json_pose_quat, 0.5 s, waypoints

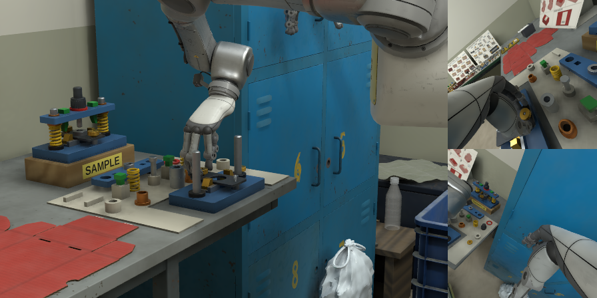R 288 -456 312, -10 12 -99, 94 -31 -14, 104, tips 9 -10 133, 25 112 135, 7 113 135, -11 113 131. L 473 -113 53, 0 0 -100, -28 -96 0, 34, tips 14 -25 134, 26 -75 136, 7 -75 135, -11 -44 69. Camera 89 1317 466, 22 -94 -25, -97 -23 -1
{"right": {"position": [0.288, -0.456, 0.312], "rotation": [0.080, -0.811, -0.580, 0.007], "gripper": 0.104, "thumb": [0.009, -0.010, 0.133], "index": [0.025, 0.112, 0.135], "middle": [0.007, 0.113, 0.135], "ring": [-0.011, 0.113, 0.131]}, "left": {"position": [0.473, -0.113, 0.053], "rotation": [0.002, -0.990, 0.143, -0.001], "gripper": 0.034, "thumb": [0.014, -0.025, 0.134], "index": [0.026, -0.075, 0.136], "middle": [0.007, -0.075, 0.135], "ring": [-0.011, -0.044, 0.069]}}

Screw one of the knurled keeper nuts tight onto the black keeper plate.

{"right": {"position": [0.288, -0.455, 0.312]}, "left": {"position": [0.474, -0.113, 0.053], "rotation": [0.003, -1.000, 0.004, 0.000], "gripper": 0.030, "thumb": [0.014, -0.028, 0.134], "index": [0.025, -0.072, 0.136], "middle": [0.006, -0.075, 0.135], "ring": [-0.011, -0.044, 0.071]}}
